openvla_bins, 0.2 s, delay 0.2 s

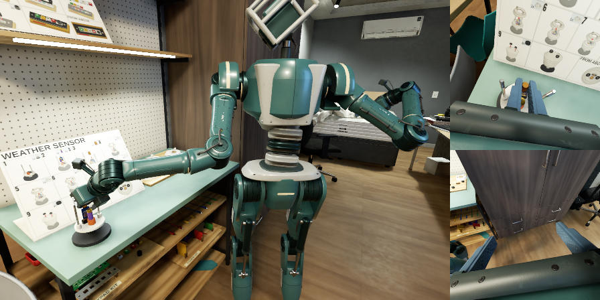R 698 -201 1165, -52 29 80, 69 -42 60, 110. L -441 165 716, -68 49 54, 48 -27 84, 12. Base. Camera 504, 1 -95 -31

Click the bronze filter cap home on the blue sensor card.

128 128 128 128 128 128 255 129 128 128 128 128 128 56 128 128 128
